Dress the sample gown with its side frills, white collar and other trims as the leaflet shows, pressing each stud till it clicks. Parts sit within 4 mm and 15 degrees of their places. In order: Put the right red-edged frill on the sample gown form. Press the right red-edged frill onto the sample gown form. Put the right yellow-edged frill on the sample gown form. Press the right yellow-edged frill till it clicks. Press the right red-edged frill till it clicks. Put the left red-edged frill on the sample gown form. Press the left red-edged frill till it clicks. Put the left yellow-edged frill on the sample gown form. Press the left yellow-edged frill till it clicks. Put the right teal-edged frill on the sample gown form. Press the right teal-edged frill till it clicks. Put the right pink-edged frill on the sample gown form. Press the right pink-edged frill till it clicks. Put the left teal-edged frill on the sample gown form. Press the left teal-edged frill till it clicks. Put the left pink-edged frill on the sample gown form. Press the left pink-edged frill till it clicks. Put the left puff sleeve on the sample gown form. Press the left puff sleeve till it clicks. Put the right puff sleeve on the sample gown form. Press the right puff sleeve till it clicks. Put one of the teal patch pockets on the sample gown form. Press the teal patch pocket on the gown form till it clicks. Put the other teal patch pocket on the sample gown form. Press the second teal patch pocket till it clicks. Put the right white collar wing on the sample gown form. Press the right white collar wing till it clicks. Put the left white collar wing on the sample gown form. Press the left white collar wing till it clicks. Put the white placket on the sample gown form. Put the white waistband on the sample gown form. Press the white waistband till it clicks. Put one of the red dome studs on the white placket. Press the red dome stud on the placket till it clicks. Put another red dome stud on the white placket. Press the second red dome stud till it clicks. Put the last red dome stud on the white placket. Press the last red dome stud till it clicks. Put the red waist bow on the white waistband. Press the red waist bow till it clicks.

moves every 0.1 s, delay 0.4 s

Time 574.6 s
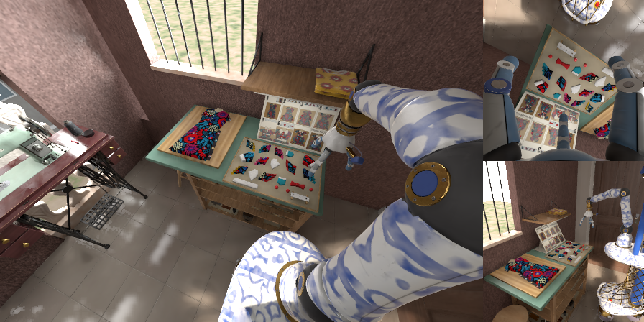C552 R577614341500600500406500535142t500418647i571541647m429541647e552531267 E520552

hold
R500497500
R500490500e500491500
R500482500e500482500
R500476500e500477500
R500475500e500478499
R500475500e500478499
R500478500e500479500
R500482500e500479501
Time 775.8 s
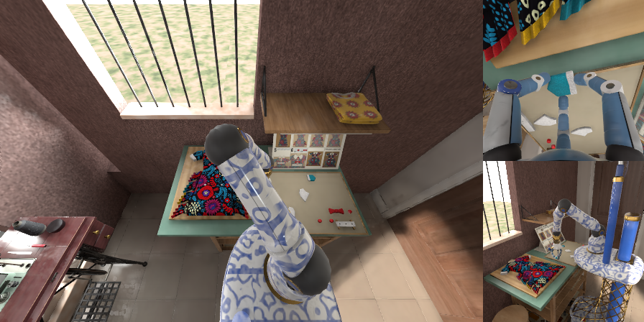C551 R522690353502600500569499572043t500468646i524514646m476514646e490564313 E500552

R444496516e482516489
R450497514e486515493
R463497510e491511496
R477498507e495507498
R490499504
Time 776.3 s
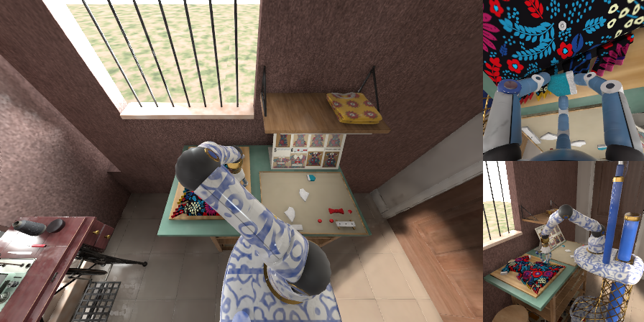C551 R491687362501600500570499572043t500468646i524514646m476514646e476571303 E500552

hold
R500500500
R500500500500500501500
hold
hold
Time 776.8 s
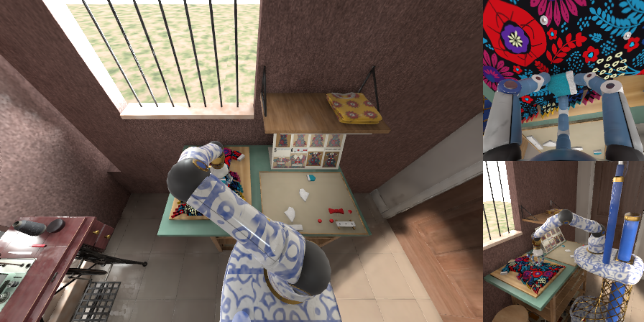C551 R474686367501600500570499572043t500468646i524514646m476514646e471577300 E500552

hold
R500503499
R500506499501501501500
R500507499
R500505499500500501500
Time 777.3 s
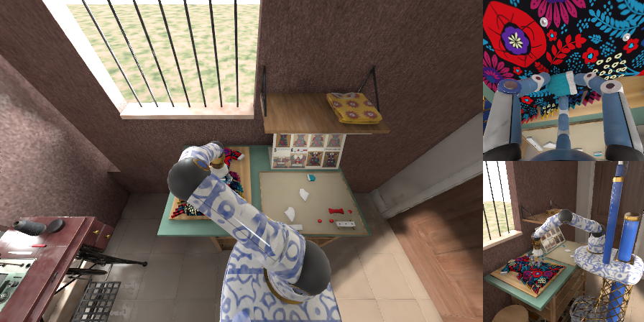C551 R474686367500600500570500572043t500468646i524514646m476514646e472577301 E500552

R500503500
hold
hold
hold
R500501500t500501500i498499500m501499500
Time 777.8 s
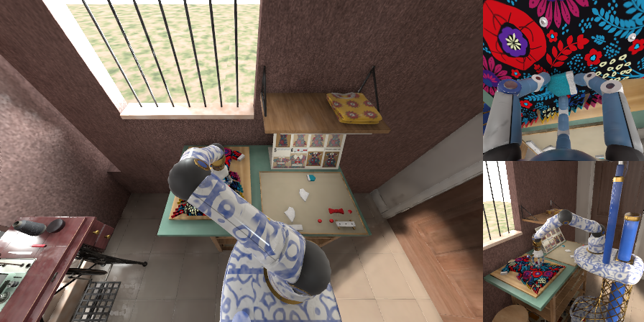C551 R473689367499600500570500571043t500468646i524514646m476514646e472577301 E500552

R499503500t500501500i499500500m501500500
Rt500499500i501500500m499501500
R500499500t500498500i502501500m499501500
R500493500t500497500i503501500m498501500
R499489500t500498500i502501500
R492489501t500501500i502501500m498501500
R485493503i503502500m498501500
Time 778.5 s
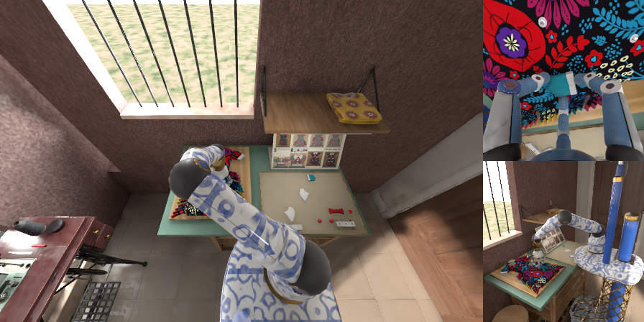C551 R473690367499600500570500571044t500467647i524514646m475515647e471578302 E500552

R482496504m498501500
R484497503
R490500502
R495503501
R499505500
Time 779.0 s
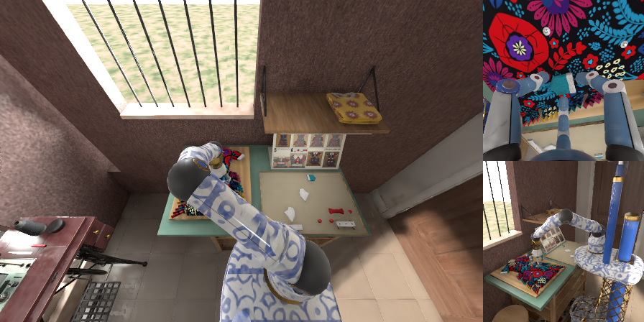C551 R470686367499600500570500571049t500466647i527516646m472516647e471577300 E500552

R500506500
R501507500
R500508500e497507500
R500511499
R499515499m499501501
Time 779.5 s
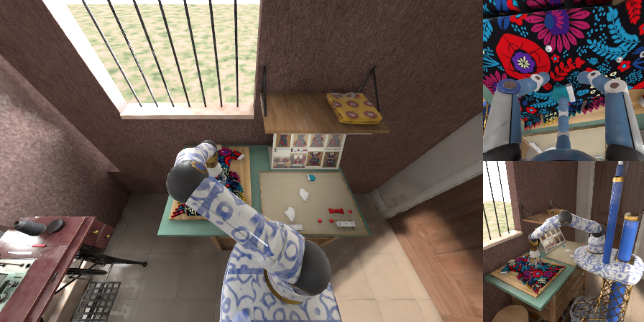C551 R465686368499600500570500571051t500466647i529517647m471517647e470579300 E500552

R499514500
Rm497502504
Rm497503505
Rm496503506
R497510500500500502500t500499500i501501500m495504507
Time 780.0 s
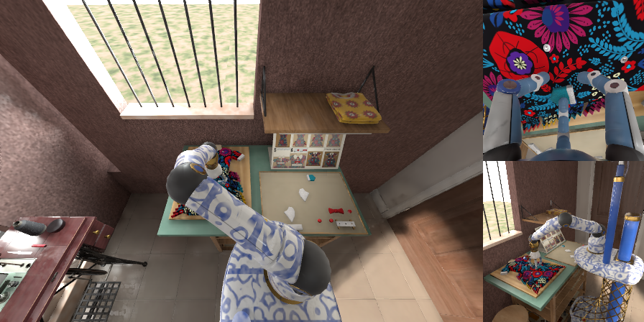C551 R466689369500600501570500571050t500466647i529517647m473516643e469581301 E500552

R499504500m494505507
R500498500500500501500m493505507
R502494500m492505506
R505492500500499502500m492506504
R517492499500497503500m495504502
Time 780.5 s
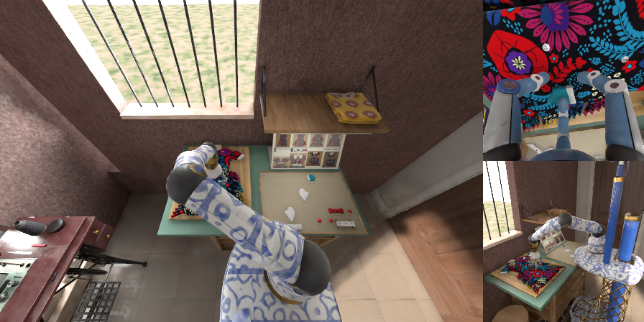C551 R466689369501600500570499571050t500466647i529517647m473515643e468582301 E500552

R531494499500494502500m502499498
R547498498500491502500m504497496e517481511
R559502498500489501500e521482516
R564503498501488501500m502498498e525483520
R566504498501488501500e529485523
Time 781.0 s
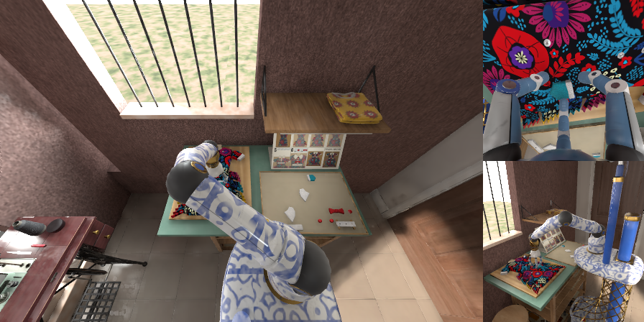C551 R469686368500600500569500572057t500465647i530518647m465521651e471578301 E500552

R566504497500488500500
R567504498500488500500
R565504498500487500500
R565504498501487501500e538495526
R565505499501488501500
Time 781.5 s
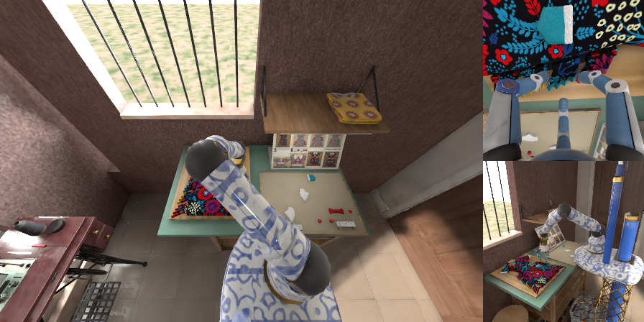C551 R498687367497600501554501584054t500465647i530518647m470518647e483568309 E500552

R565506499501488500500
R566507500500487500500
R566507501501487501500e546508522
R566508501501487501500
R565508500501487500500
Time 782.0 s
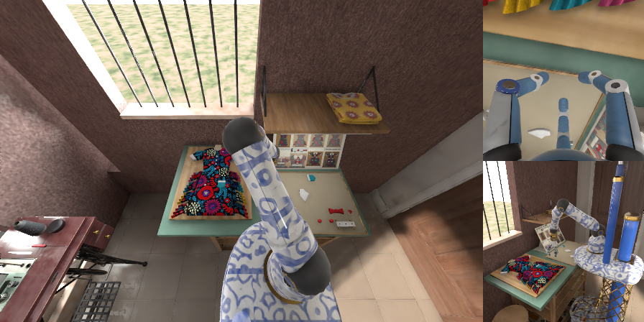C551 R533689365495600501534500594054t500465647i530518647m470517647e503565323 E500552

R562507500501487500500
R555506500501489501500
R540504500501492500500e528511507
R525503500501495500500e515508504
R511501500
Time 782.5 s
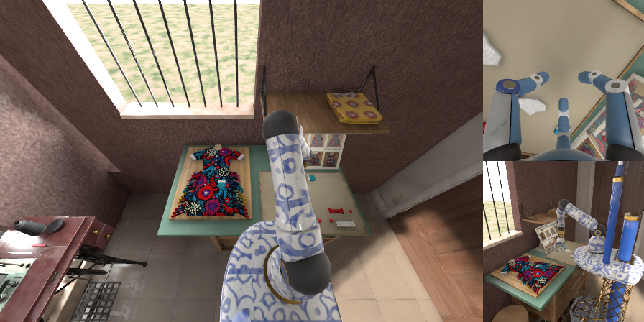C551 R567693365494600501511500599054t500465647i530518647m470517647e528568334 E500552

hold
hold
hold
R500500500e492505503
Re478515508
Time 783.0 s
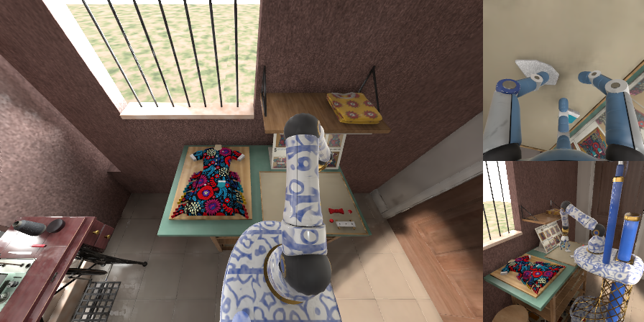C551 R586695365492600501497498600054t500465647i530518647m470517647e542573337 E500552

Re468525512
R500501500e465532512
Re465536510
Re467543509
Re469548507
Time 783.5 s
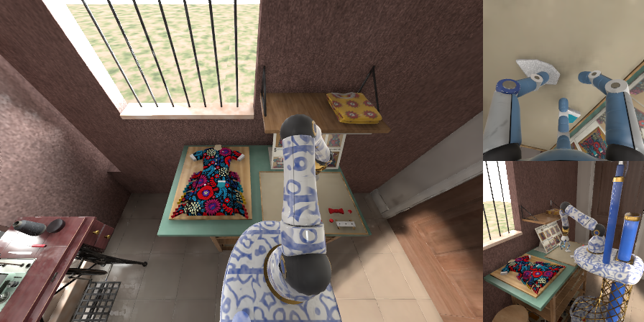C551 R586695365492600501498498600054t500465647i530518647m470517647e538576339 E500552

R501501499e471551504
Re476554501
hold
hold
hold
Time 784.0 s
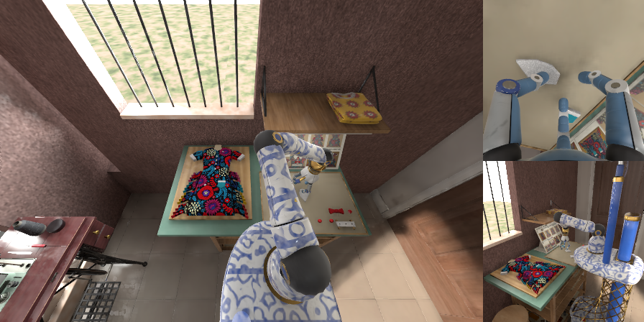C551 R586695365493600502498498600054t500465647i530518647m470517647e521596344 E500552

Re490542496
hold
hold
R502500501
R504500503
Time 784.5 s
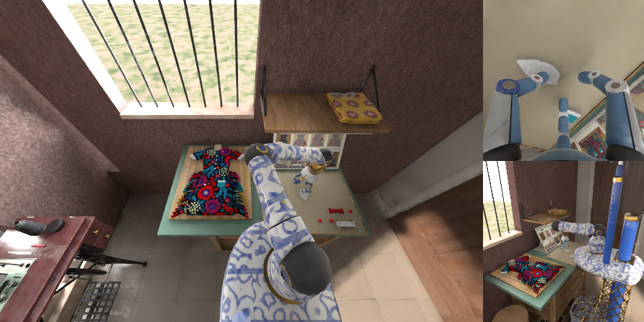C551 R586695365493600502497498600054t500465647i530518647m470517647e515609344 E500552

R505501504501499500500
R504501504
R502500503
hold
hold
hold
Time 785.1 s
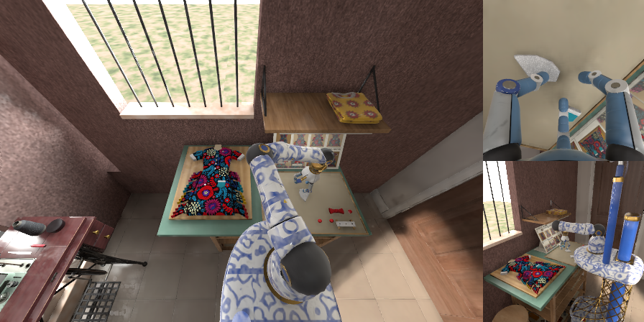C551 R587695366493600503497497600054t500465647i530518647m470517647e516609345 E500552

Re496508499
R501500499e494518499
Re492527498
R500500500501500500500e493528497
Re494525497
hold
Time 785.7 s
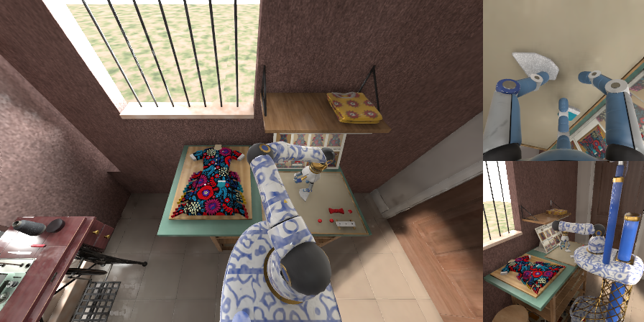C551 R588694367493600503497497600054t500465647i530518647m470517647e517610345 E500552

hold
hold
R505500503500499499500
R511501508501498498500
R521502516502496497500
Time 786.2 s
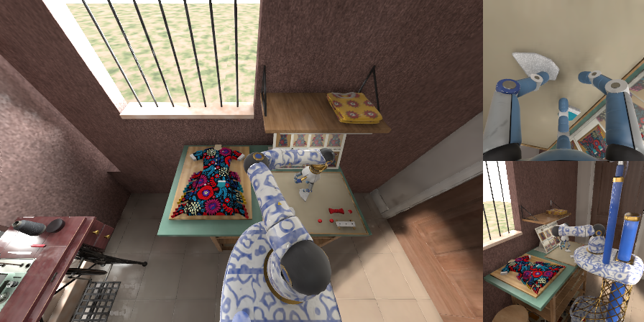C551 R588695367493600503496496600054t500465647i530518647m470517647e514621344 E500552

R529502523502493496500
R533501528500491496500e533506506
R531500528498491496500e535508505
R524499522497493497500e529506503
R515498514498496498500
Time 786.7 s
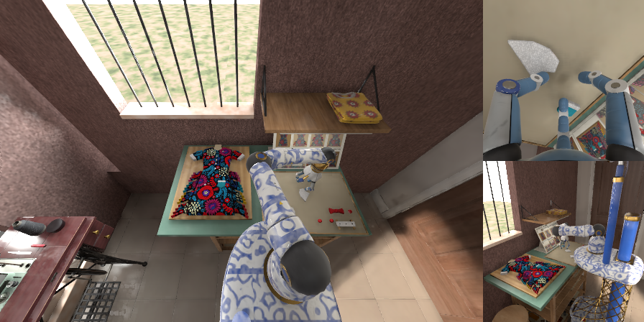C551 R592696370495600504493495600054t500465647i530518647m470517647e518621345 E500552

R507498507
hold
hold
hold
hold
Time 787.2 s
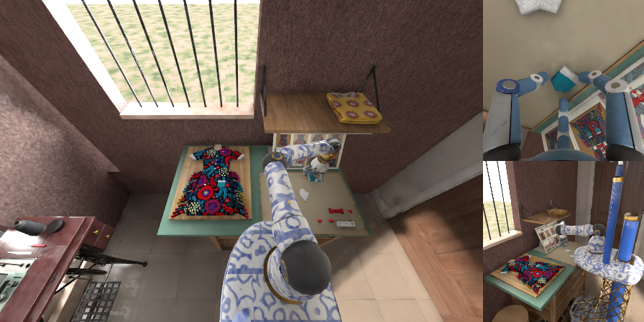C551 R606696382500600500480500598054t500465647i530518647m470517647e533624347 E500552

R499504500
R498509500
R498511500
R498510500
R499506500499500500500
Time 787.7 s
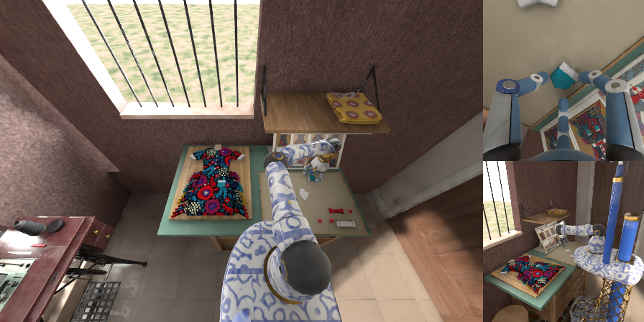C551 R606696383500600500480500598054t500465647i530518647m470517647e533623347 E500552

hold
hold
Rt500503500i498499501m502499501
Rt500505500i497498500m504498500
Rt500505500i496498500
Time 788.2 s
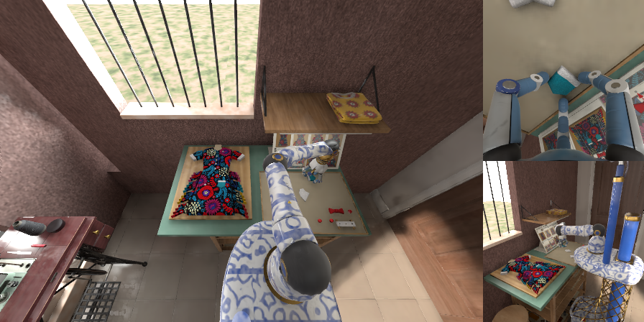C551 R606699383501600500480500598053t500465647i530518646m469517646e533625347 E500552

R500504500t500505500i496498500
Rt500504500i496498500m504498500
Rm504499500
Ri496498500m504499500
Rm504499500
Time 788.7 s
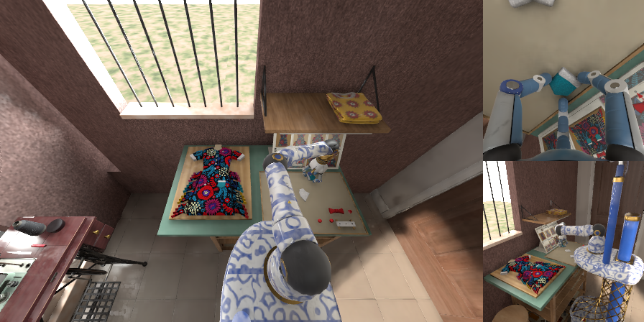C551 R606699383501600500480500598049t500470647i529517646m470516646e533625347 E500552

Ri496498500m504498500
Ri500500501m500501500
Rt500503499i497498499m503499499
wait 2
R500500499
R500496500
R500492500500500500500i497498500m503498500
R500490500
R500493500e499499500
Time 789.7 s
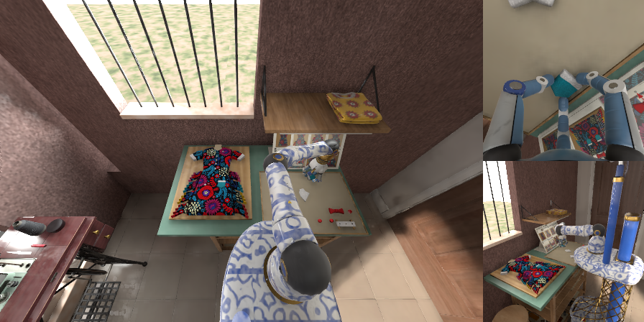C551 R606699383500600500480500598043t500474646i527516646m473515646e534625347 E500552

Re500501500
hold
hold
R495500495500502500500
R487500488499505500500
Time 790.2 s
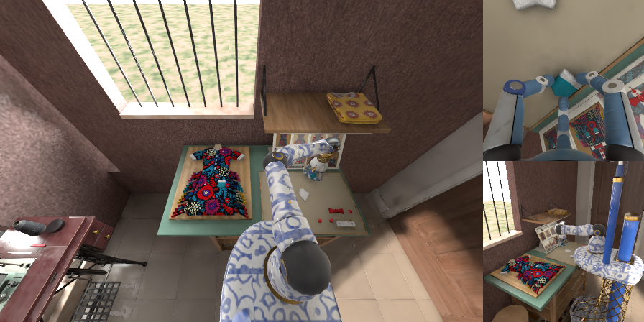C551 R606696383500600500480500598042t500474646i527515647m473515646e533623347 E500552

R474500479499508500500e468501496
R463499472499512500500e455502492
R454498469498515500500e448499488
R447498471498517500500i496499499e444497483
R443497475498518500500e442495478
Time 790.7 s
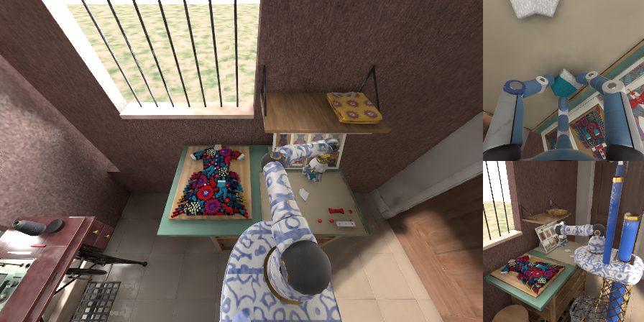C551 R603696381500600500484500599042t500474646i527515647m473515646e530623347 E500552

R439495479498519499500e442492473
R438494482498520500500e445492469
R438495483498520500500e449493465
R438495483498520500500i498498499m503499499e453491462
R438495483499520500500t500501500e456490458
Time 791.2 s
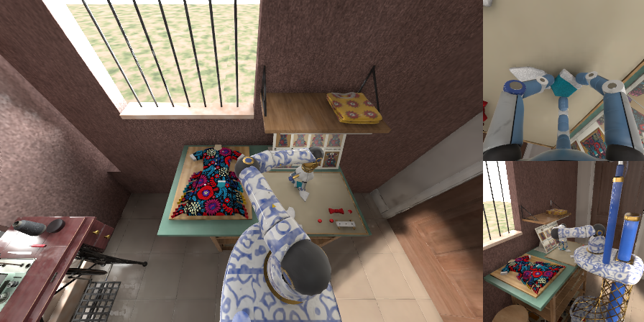C551 R579695366500600499510501599042t500474646i526515647m473515646e503622339 E500552

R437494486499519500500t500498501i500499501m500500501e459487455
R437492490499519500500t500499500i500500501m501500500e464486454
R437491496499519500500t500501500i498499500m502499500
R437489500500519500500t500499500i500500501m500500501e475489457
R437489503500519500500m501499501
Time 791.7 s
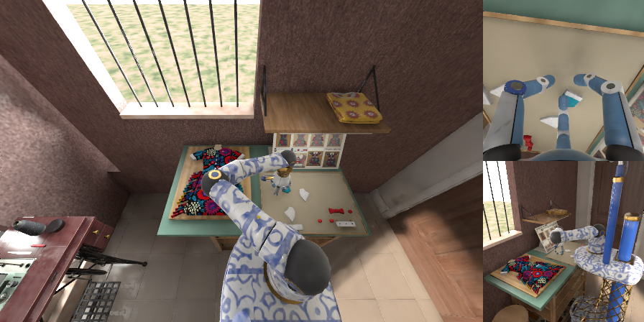C551 R547693357501600497545502589036t500476646i523514645m476514645e476618320 E500552

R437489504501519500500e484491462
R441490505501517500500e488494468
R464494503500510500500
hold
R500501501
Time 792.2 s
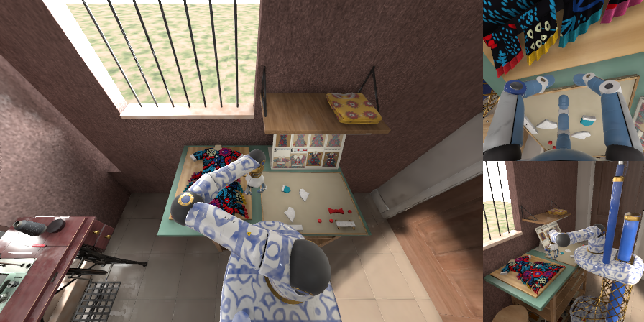C551 R514689355501600497572501569037t500475646i523513647m477514647e460612297 E500552

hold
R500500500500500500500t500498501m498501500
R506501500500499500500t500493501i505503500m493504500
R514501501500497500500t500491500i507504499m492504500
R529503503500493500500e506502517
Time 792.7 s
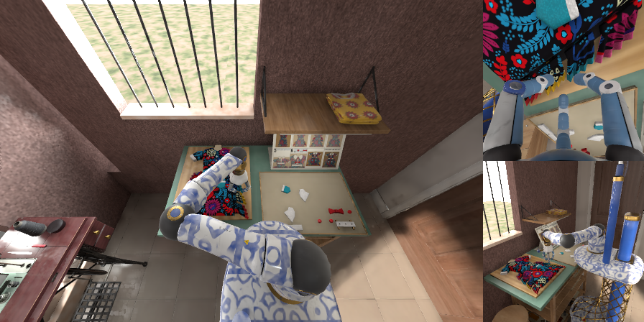C551 R497686357501600497582501557037t500474646i523514647m478513647e457611289 E500552

R543505504500490500500m497502500e509505525
R553506505501487501500e514508534
R558507506501484501500e519507540
R561508506501483501500e524510542
R562507505501484500500e528510543
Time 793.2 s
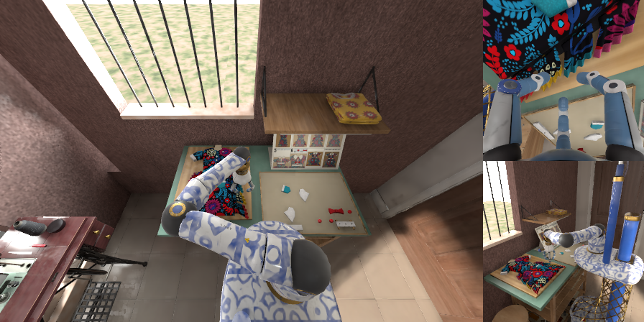C551 R503686358501600497579501561051t500466647i529517647m471516647e459611292 E500552

R561506505501484500500e530509541
R560507505501484500500e534511540
R558507506501485500500e536511537
R554507505501487500500e537510533
R541505503500491499500
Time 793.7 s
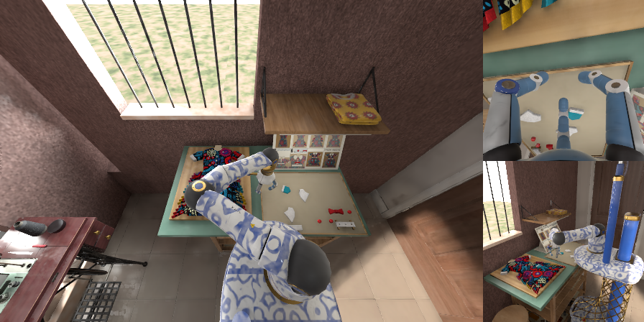C551 R533691360500600499560501580054t500465646i530518646m470518647e469616312 E500552

R526502503501494499500
R512501502
hold
R500500500500500500500
hold
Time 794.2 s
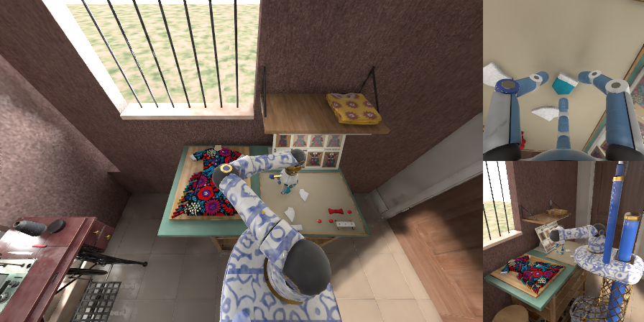C551 R561694362500600499539501592054t500465646i530518646m470518647e487620331 E500552

hold
R500505501500492500500
R501510502500485500500e501508500
R501512501500487501500e501510500
R500512500500493501500
R500510500
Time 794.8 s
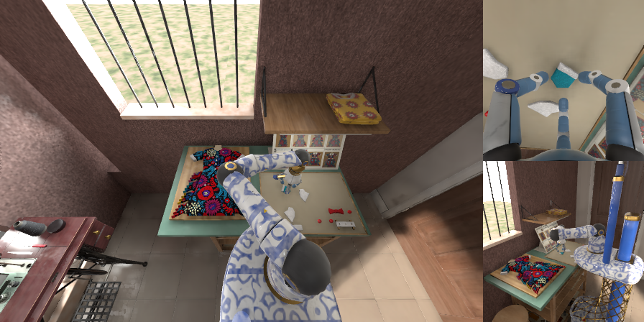C551 R565695363500600500537500593054t500465646i530518646m470518647e490620333 E500552

R500508500
R500505500
hold
R500504499
Ri500500501
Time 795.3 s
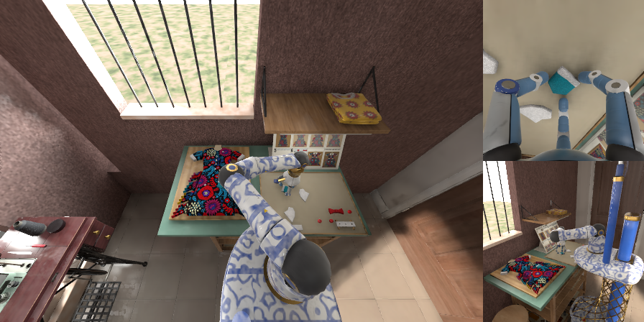C551 R565700364499600500521500598054t500465646i530518646m470517647e491624333 E500552

Rt500502500i498499501m501499501
Rt500504501i497498501m503498501
Rt500504500i496498500
Rt500505500i496497500m504498500
Rt500506500i495497500
hold
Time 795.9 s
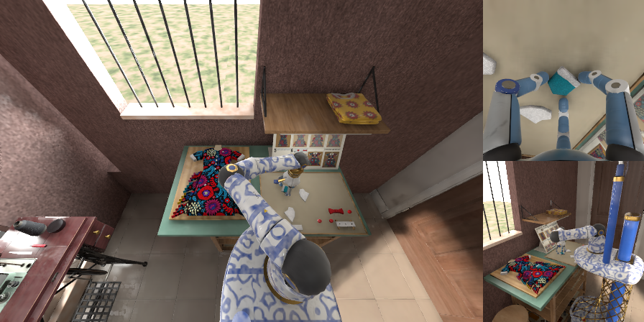C551 R565700364500600501521499598053t500466646i530518646m470517646e491624333 E500552

Ri496497500
Ri496497500m504498500
R500504500500500500500
Ri499499499m499500500
Rt500504498i496497498m503498499
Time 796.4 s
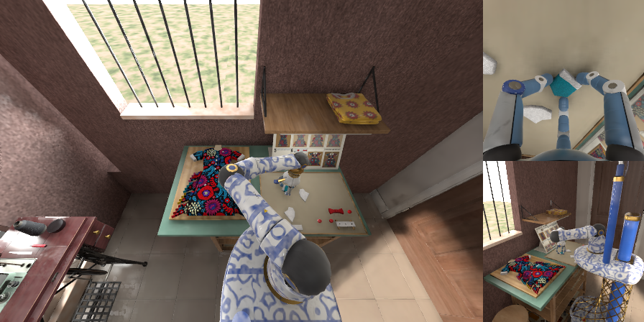C551 R565700364499600501521500598045t500472647i527516647m473516646e491624333 E500552

hold
Rt500504499
R500499500i497499500
R500494500
R500490500i496499499
R500488500i496498499
R500492500
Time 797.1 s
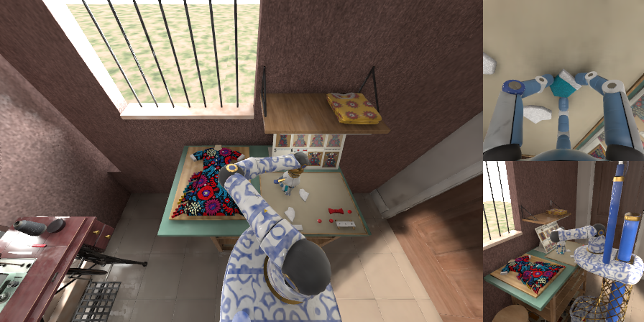C551 R565700364500600501520499598042t500473646i526514646m473516646e491624333 E500552

Rm504498499
hold
hold
R492498500500502500500e493501495
R483495500500505500500e486500490
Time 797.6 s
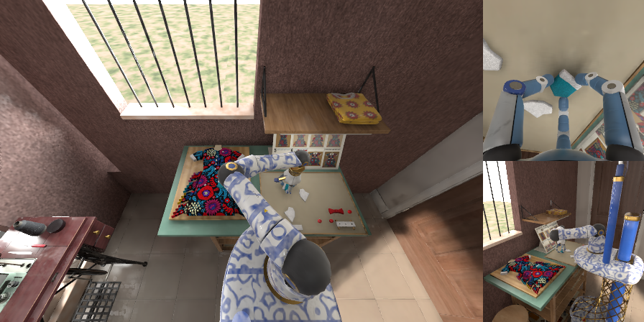C551 R565696364499600501521499598042t500474646i525515646m473516646e491621333 E500552

R467489501500510500500e474493481
R453485501499514500500e466487473
R442483501499516499500e463484466
R438484501499518499500
R435487502500519500500e466489459
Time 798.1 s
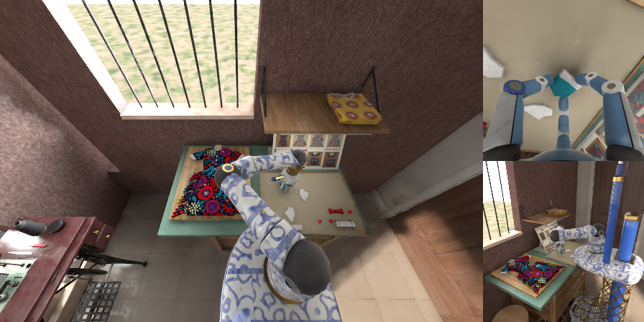C551 R560695364499600501526499597042t500474646i525515646m473516646e488621331 E500552

R434491502500520500500e470493459
R433494502500520500500e476494461
R432496501500521500500e480494463
R434498501500521500500e483497465
R433499501500521500500e487500470
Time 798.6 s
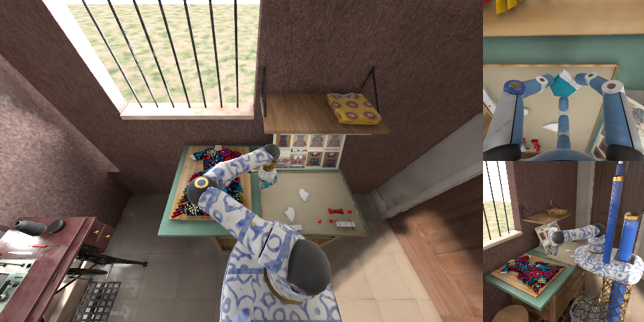C551 R529687364501600500554499584042t500474646i525515646m473516646e470614313 E500552

R433500501500521500500e490499473
R432501502500521501500e493500480
R433501502500520501500e495501484
R434500501501520500500e496502488
R438502501501517500500e498503492
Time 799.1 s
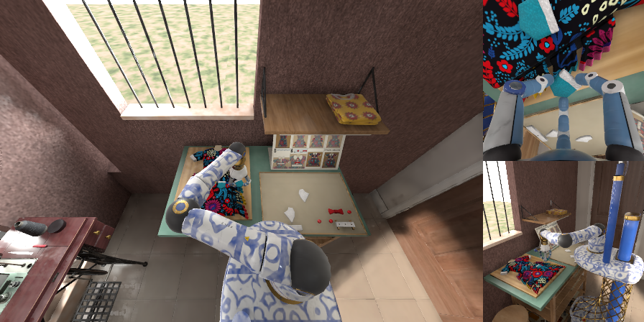C551 R494686365502600500581499558042t500474646i525515646m473516646e459613294 E500552

R444502501501514501500e500504499
R459503501500510501500
R474502501500506501500
R489501501
hold
